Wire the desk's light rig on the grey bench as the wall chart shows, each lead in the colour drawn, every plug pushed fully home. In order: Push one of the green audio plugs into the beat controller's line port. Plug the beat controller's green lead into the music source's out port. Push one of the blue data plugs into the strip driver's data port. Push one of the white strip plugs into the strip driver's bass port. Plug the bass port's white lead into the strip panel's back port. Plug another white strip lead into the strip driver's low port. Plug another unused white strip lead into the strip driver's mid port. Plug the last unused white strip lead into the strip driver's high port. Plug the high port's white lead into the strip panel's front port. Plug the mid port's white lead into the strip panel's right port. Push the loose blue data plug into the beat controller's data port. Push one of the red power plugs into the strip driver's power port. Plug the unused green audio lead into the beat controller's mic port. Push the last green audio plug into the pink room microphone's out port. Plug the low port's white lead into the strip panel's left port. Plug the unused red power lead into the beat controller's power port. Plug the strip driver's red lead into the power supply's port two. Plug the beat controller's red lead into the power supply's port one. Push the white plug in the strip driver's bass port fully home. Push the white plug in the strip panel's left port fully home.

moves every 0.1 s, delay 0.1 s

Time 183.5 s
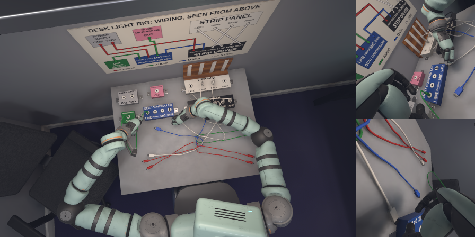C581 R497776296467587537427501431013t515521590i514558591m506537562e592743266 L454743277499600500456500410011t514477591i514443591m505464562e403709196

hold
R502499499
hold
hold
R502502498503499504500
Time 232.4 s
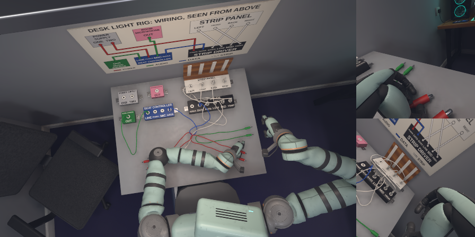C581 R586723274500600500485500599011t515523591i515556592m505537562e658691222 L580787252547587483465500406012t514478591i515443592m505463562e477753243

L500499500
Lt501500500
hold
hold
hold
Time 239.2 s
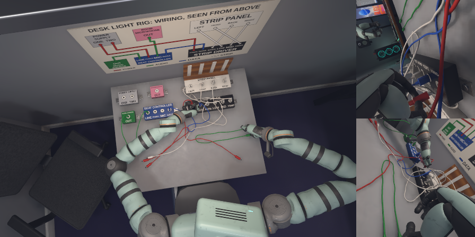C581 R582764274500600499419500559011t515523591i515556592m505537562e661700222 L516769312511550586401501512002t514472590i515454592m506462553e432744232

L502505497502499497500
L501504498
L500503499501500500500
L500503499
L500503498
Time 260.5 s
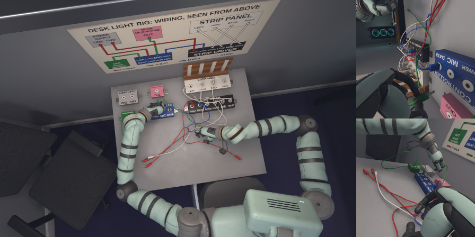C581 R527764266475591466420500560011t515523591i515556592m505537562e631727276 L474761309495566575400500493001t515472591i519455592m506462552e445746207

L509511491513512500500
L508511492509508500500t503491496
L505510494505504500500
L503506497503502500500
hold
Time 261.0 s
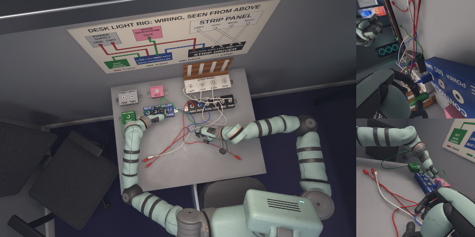C581 R527764266475591466420500560011t515523591i515556592m505537562e631727276 L477767306509551586401500511001t515472591i519454592m506462552e449758201

hold
hold
hold
L502498499
R503498500 L503498499
L503498499
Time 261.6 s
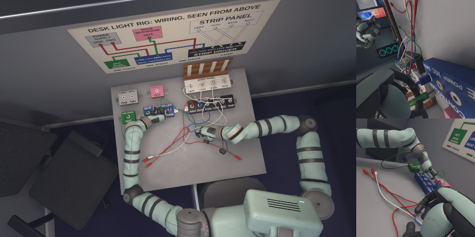C581 R526764266475591466420500560011t515523591i515556592m505537562e630727276 L478768306510550586401500511001t515472591i519454592m506462552e449758201

hold
R501499499
hold
hold
L502500499505500497500
L503502498510500494500
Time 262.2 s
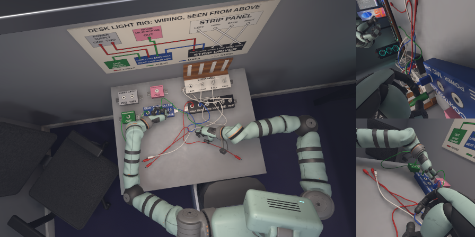C581 R527764266475591466420500560011t515523591i515556592m505537562e631727276 L478768306510550586401500511001t515472591i519454592m506462552e449758201

L502503498511500493500
L501504498510500494500
L502504499507500496500
L502504499
L501503499
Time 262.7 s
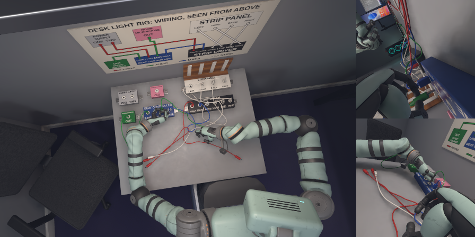C581 R527764266475591466420500560011t515523591i515556592m505537562e631727276 L479770306514533593401509512001t515472591i519454592m506462552e456769198

L501502499
L501501499
Lt504489495i499509494
Lt504488494i499511493
Lt504486493i500512492
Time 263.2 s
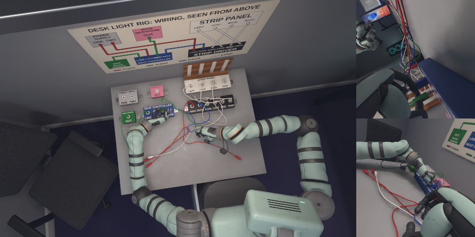C581 R527764266475591466420500560011t515523591i515556592m505537562e631727276 L479771306514533593401509512001t515472591i518454592m506462552e457769198

Lt504485492
Lt504483491i503514491
Li503515490
hold
L501494499i503514490
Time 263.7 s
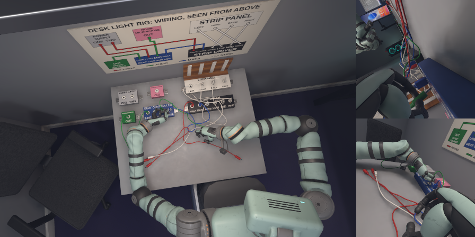C581 R527764266475591466420500560011t515523591i515556592m505537562e631727276 L479772306514533593401509512000t517471590i516454592m506462552e457769198

L502488499
L501489499t501485491i503513491
L501494499t500489495i502509494
Lt500493497i501506496
hold
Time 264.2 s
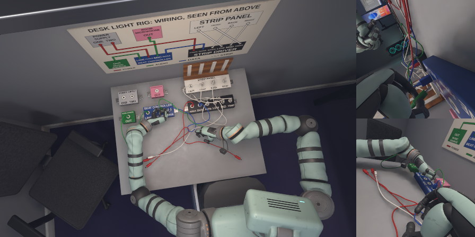C581 R527764266475591466420500560011t515523591i515556592m505537562e631727276 L479769306514533593401509512000t518471590i516454592m506462552e455768198

hold
L501500499505500506500
L501502498509500513500
L501502497510500515500
L501502497509500514500
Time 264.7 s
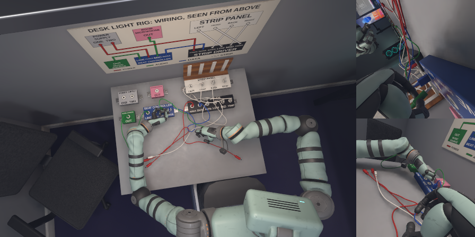C581 R527764266475591466420500560011t515523591i515556592m505537562e631727276 L479769306511528595401499512001t518471591i515454592m506462552e456769197

L501502498505500508500
L501502499502500503500
L501503500
L501503499t499493497i502508496
L502502499
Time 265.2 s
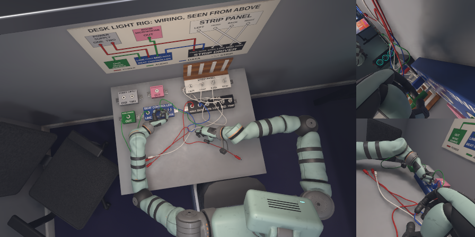C581 R527764266475591466420500560011t515523591i515556592m505537562e631727276 L478771305508520598402484512001t518471591i515454592m506462552e458771195

Lt499492496i501509495
Li500510494
Lt500490495i501511493
Lt500493496i502508495
Lt500491496i501510493e497497500
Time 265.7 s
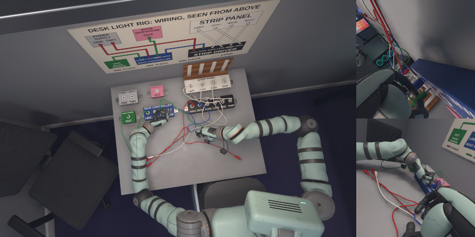C581 R527764266475591466420500560011t515523591i515556592m505537562e631727276 L479771305508520598402484512001t517471591i517453593m506462552e458772195

Lt500489495i501512492e487485498
Lt501488493i502513491e477473496
Lt501486492e476468497
L501498498t501485491i504515489e478468500
Lt501484491e482468503
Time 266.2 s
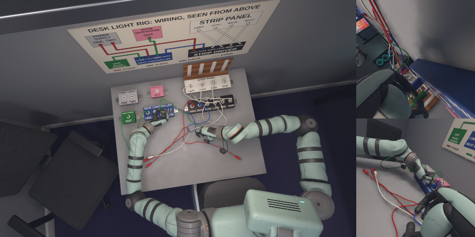C581 R527764266475591466420500560011t515523591i515556592m505537562e631727276 L479772305508521598402484511000t517471590i516454592m506462552e450762193

Le488477503
hold
hold
hold
hold
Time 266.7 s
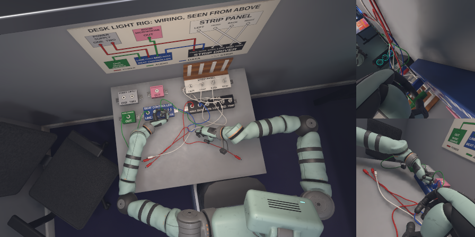C581 R527764266475591466420500560011t515523591i515556592m505537562e631727276 L479772305508521598402484511000t517471590i515454592m506462552e444752194

L499498499500500497500t502478485i506521482
L499498499499500494500t502475481i506523478
L499499499t503474481i507525477
hold
Li507525476
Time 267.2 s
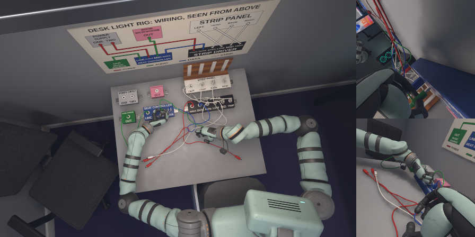C581 R527764266475591466420500560011t515523591i515556592m505537562e631727276 L478772305509521597401490512000t517470590i515454592m506462552e445754194

hold
L501499499500500500500
L501500499500500499500e505508502
L500502500500500498500e507512502
L500503500e506510502
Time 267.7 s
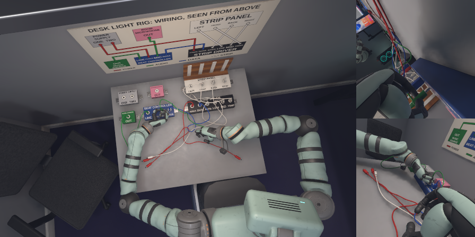C581 R527764266475591466420500560011t515523591i515556592m505537562e631727276 L478772305510521597401491512000t517470591i515454592m506462552e446755193

L500503499e505508502
L501503499e504506502
L501503500
L500503499
L500503499
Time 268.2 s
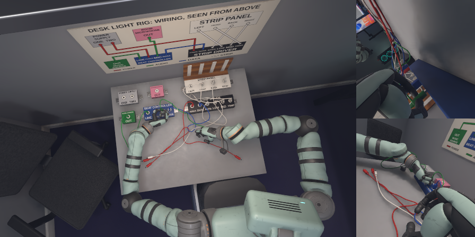C581 R527764266475591466420500560011t515523591i515556592m505537562e631727276 L478773305510521597401492512000t516470591i515453592m506462552e448759194

L500503500
L500504500
hold
L500505499
L500505500
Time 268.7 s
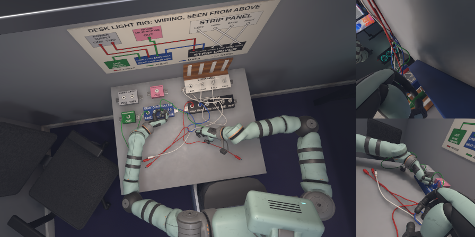C581 R527764266475591466420500560011t515523591i515556592m505537562e631727276 L478774305510521597401492512000t516470591i515453592m506462552e448759194

L500505500
L500504500
hold
L500504500
L500505500e505507502
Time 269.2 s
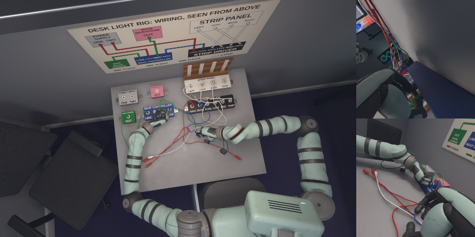C581 R527764266475591466420500560011t515523591i515556592m505537562e631727276 L478775305510521597401492512000t515470591i515453592m506462552e448760194

L500506500e507510502
R500499500 Le506509502
L500506500t504475479i507525476
hold
hold
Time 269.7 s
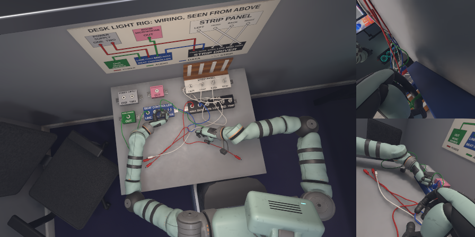C581 R527764266475591466420500560011t515523591i515556592m505537562e631727276 L478775305510521597401492512000t515469590i515453592m506462552e450762194

hold
Le498497502
Le491485502
Le487477504
Le487475505
Le489476506
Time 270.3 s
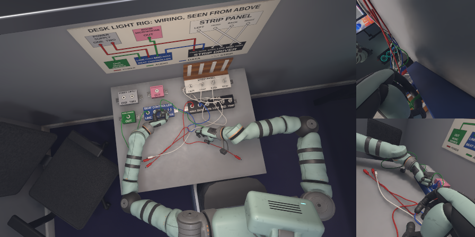C581 R527764266475591466420500560011t515523591i515556592m505537562e631727276 L478775305510521597401492511000t514469590i515453592m506462552e446756194

Le493480506
hold
hold
hold
hold
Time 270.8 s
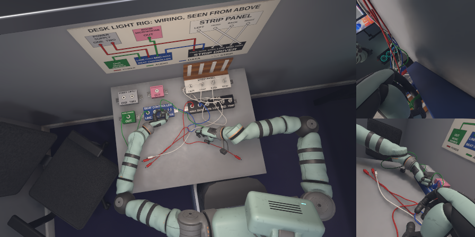C581 R527764266475591466420500560011t515523591i515556592m505537562e631727275 L478775305510521597401492512000t514469590i515453592m506462552e442747196

Le503509501
Le508520498
Le513529497
Le517533498
Le520536499
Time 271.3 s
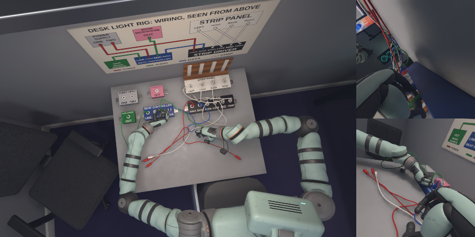C581 R527764266475591466420500560011t515523591i515556592m505537562e631727276 L478775305510521597401492512000t514469590i515453592m506462552e445753194

R503498501501500499500 L500504500t503482488i504519486e521532500
R510494504503501498500 L500501500t501495498i501505498e513518501
R518488508505502497500 L500498499t500501500i500499500
R529483513505503496500 Lt500502500i500499500
R537479517505503495500 L502497497500500499500t500502500i500499500
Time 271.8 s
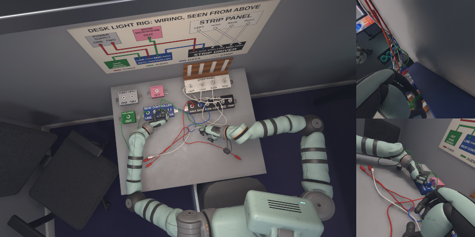C581 R533761269477593472421499561011t515523591i515556592m505537562e634724276 L478775305510521597401492512001t514470591i515451593m506462552e451764193

R540479518505503495500 L505492487500500495500t500503500i500499500
R541479518505502495500 L510487478499499493500t500507500i499494499m500501502
R541479517505502495500 L520486474496496496500t500507500i499492499m500501506
R541480517505502496500 L528487476493493499500t500504500i499494499m500501507
R540481518504502496500 L530490482490491501500m500501506e474453496
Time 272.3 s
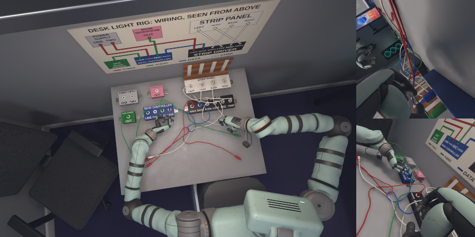C581 R555750279484597482424500565011t515523591i515556592m505537562e652712272 L484771296507526596400500507011t514478591i514445592m506464556e448762185

R537483518504502495500 L529493486489490501500m500500504e470429512
R532486516504502496500 L525494488490492499500e486462511
R529489513503502497500 L520494490491493498500m500499502e505513503
R527490511503502497500 L518495493492491499500e512533503
R531488514503502496500 L521495493491489499500
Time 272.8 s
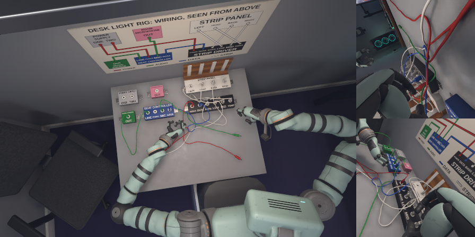C581 R573743288490599489427500568011t515523591i515556592m505537562e667705264 L497769289491543590400500490012t514478590i514443592m506463562e440745186

R538488517504502495500 L526495492488488498500
R542492519505503495500 L528495492487487497500
R542498519506503494500 L529495493487486496500
R531505514504502495500 L529495493487486496500
R518511508502502497500 L528496493487487495500
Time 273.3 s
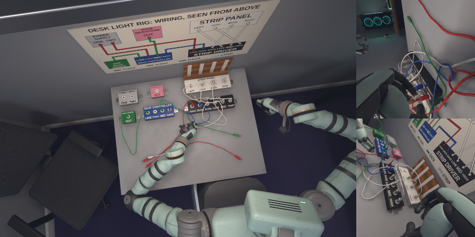C581 R594740299498600498430500571011t515523591i515556592m505537562e679702255 L511767285474562574406500467012t514478590i514443592m506463562e449760196

R508509503 L527497494488487494500e525511537
R502503500501500499500 L527497494489487494500e528510537
L528497494489487494500e528506536
L527497494488487493500
L527497495489487492500
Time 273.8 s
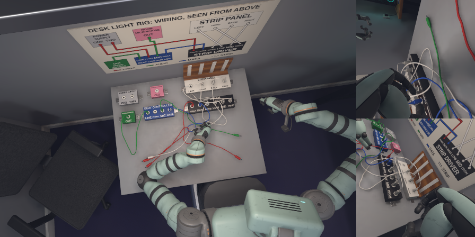C581 R597743300500600500431500572011t515523591i515556592m505537562e681703253 L526767281466579551417500444012t514478590i514443592m506463562e463766216

L527498495490487492500
L526499495490487492500
L525499496490487491500e523497521
L525499496491487490500e520495519
L525499495492487489500
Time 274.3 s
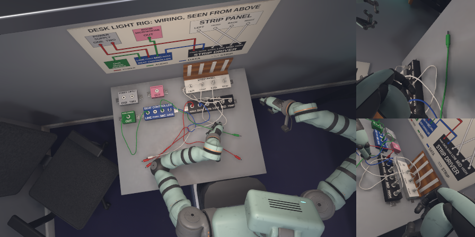C581 R597743300500600500431500572011t515523591i515556592m505537562e681703253 L541767279471592526433500426012t514478590i514443592m506463562e478765231

L525499495492487489500
L524500496493487489500
L523500496494487488500
L523501495494488488500
L523501496494488488500
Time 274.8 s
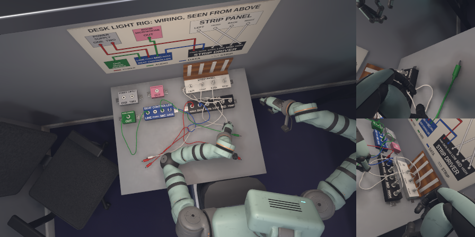C581 R597743300500600500431500572011t515523591i515556592m505537562e681703253 L555768276487599507454500411012t514478590i514443592m506463562e489765237

L522501496495487488500
L521502496496487488500e519511495
L521503495497487487500
L521503495497487487500
L520504495498487487500e511508496
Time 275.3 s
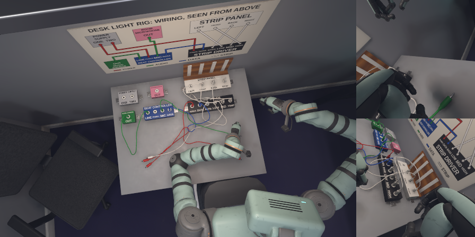C581 R598743300500600500431500572011t515523591i515556592m505537562e681703253 L568770274510599497477500403012t514478590i514443592m506463562e499769237

L519504496499487487500e503503499
L519508495498488486500e505507496
R499498499 L499499499500500500500
L499498499
hold
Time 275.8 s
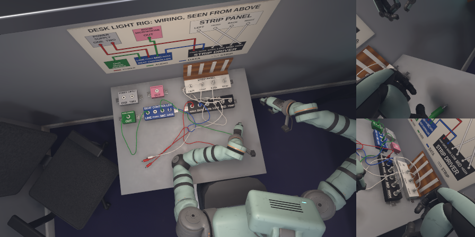C581 R598743300500600500431500572011t515523591i515556592m505537562e681703253 L572770274517599498485501401012t514478590i514443592m506463562e502771236

hold
hold
L500499500e497497503
Le493493505
Le492490506
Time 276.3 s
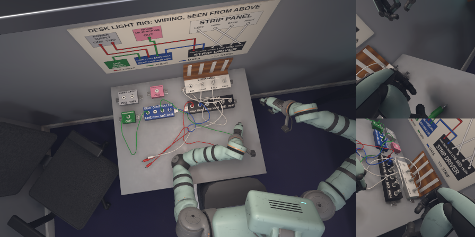C581 R598743300500600500431500572011t515523591i515556592m505537562e681703253 L572771274517599498485500401012t514478590i514443592m506463562e502770236

L498497498
hold
hold
hold
hold
L499498499e492491506
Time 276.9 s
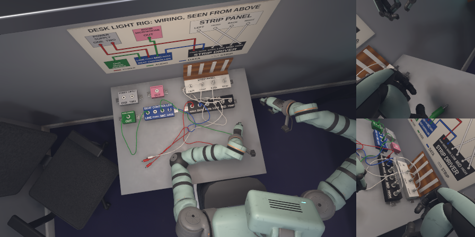C581 R598743300500600500431500572011t515523591i515556592m505537562e681703253 L572770274517599498485500401012t514478590i514443592m506463562e500768238

Le479471518
Le472454525
Le473445525
Le479442521
L500498498e485441517
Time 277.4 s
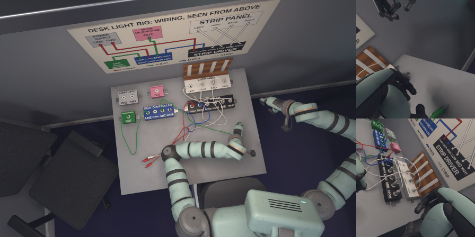C581 R597743300500600500431500572011t515523591i515556592m505537562e681703253 L572770274517599498485501401012t514478590i514443592m506463562e490750247

L500498498e491441514
Le496442510
Le501443507
Le503461503
L499498499
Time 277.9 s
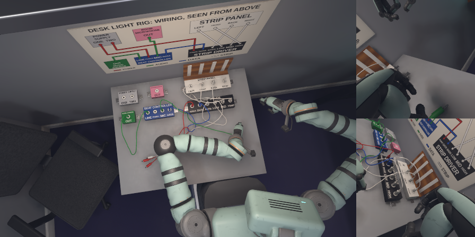C581 R598743300500600500431500572011t515523591i515556592m505537562e681703253 L572770274517599498485501401012t514478590i514443592m506463562e487718254

hold
hold
hold
L498488499
L496477499500500499500
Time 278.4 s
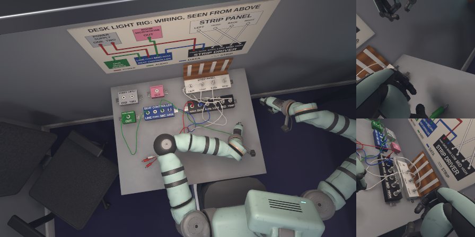C581 R597743300500600500431500572011t515523591i515556592m505537562e681703253 L572770274517598498485500401012t514478590i514443592m506463562e487714255

L494472499499501496500
L493476498499501492500
L494497498498501488500
L496522498497502485500
L498537498497502484500
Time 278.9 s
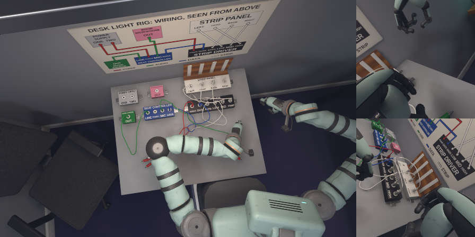C581 R598743300500600500431500572011t515523591i515556592m505537562e681703253 L570761274528596496484500401012t514478590i514443592m506463562e479712251

L499542497498501485500
L500535497499501489500
L500524497499501494500e494524491
L500512498500500497500e498511496
L500504499
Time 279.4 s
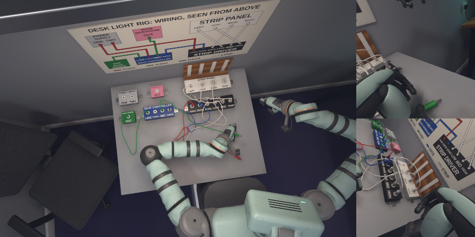C581 R597743300500600500431500572011t515523591i515556592m505537562e681703253 L570779273548587491481500402012t514478590i514443592m506463562e471734244

hold
hold
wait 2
L499498498
hold
L499499499
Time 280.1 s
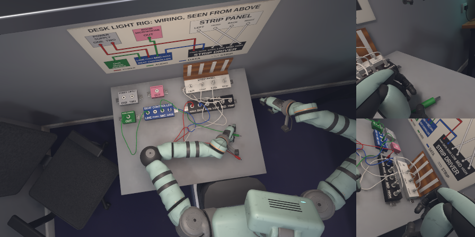C581 R597743300500600500431500572011t515523591i515556592m505537562e681703253 L570781273549587491482500402012t514478590i514443592m506463562e470735244

hold
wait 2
L503504498
L507509498499501500500
L508510498
L506510498
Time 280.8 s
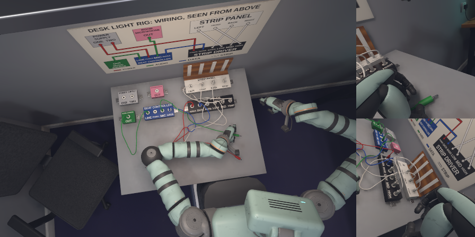C581 R597743300500600500431500572011t515523591i515556592m505537562e681703253 L571783273549587490481500402012t514478590i514443592m506463562e472737244

L503507498
L501504499
hold
hold
L499499499
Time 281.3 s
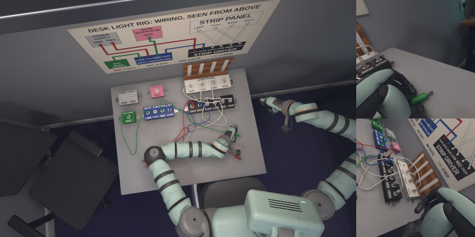C581 R597743300500600500431500572011t515523591i515556592m505537562e681703253 L573787273549587490481499402012t514478590i514443592m506463562e474741244

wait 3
Lt501495500i501505500
hold
Li501505500
Li500505500
Lt500499500i500505500
Lt500499500i501505500
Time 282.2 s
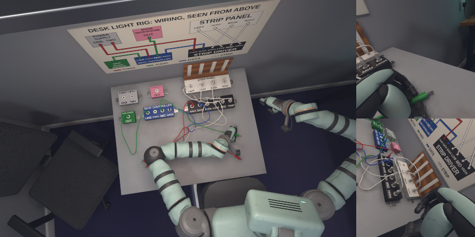C581 R597743300500600500431500572011t515523591i515556592m505537562e681703253 L573787273549587490481499402005t515473591i515449592m506463562e474741244

Lt500498500i501505500
Lt500500499i500502499
Lt501496497i501505496m500500498
Lt501492495i502508494m500500497
Lt501491495
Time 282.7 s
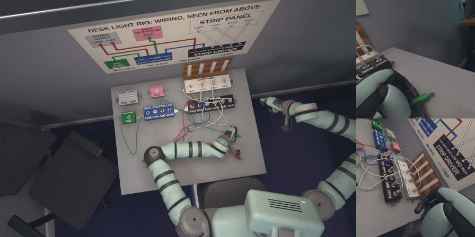C581 R597743300500600500431500572011t515523591i515556592m505537562e681703253 L573787273549587490481499402002t515473590i516453592m506463562e474741244

Lt501490496i501509496m500500497
hold
Li499509495m500500497
hold
hold
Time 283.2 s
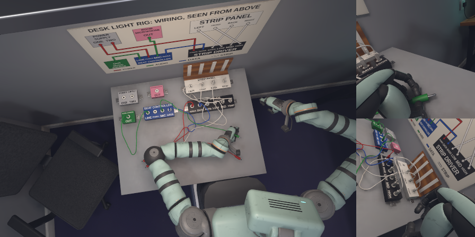C581 R597743300500600500431500572011t515523591i515556592m505537562e681703253 L573787273549587490481499402001t514472590i520454592m506463558e474741244

L499493499t503485492i499513491m500500498
L497486500501500500500t503483491i499514490m500500498
L492474501t504482490i501516489m500500498
L488464503m500500498e488468501
L484460504m500499498
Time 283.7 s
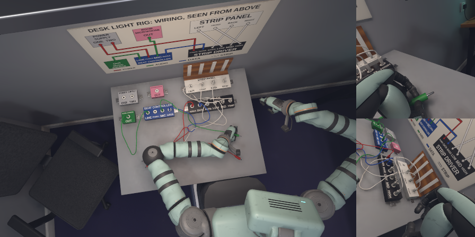C581 R597743300500600500431500572011t515523591i515556592m505537562e681703253 L572781273549587491481500402000t514471590i516454592m506463555e472737244

L481461505500499501500
L478464506500499502500
L475466508500499503500
L473468509500498503500
L470471510501498504500
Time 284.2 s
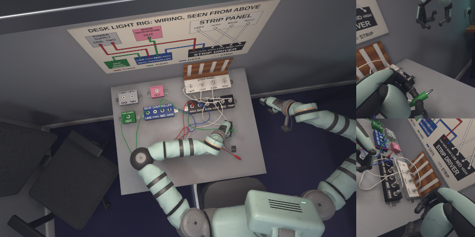C581 R597743300500600500431500572011t515523591i515556592m505537562e681703253 L560761277547588492483500402000t516471590i516454592m506462553e463717241

L468475511501498504500
L467477513500498503500
L467478514500498503500
L466480515501498504500
L465483515501498504500
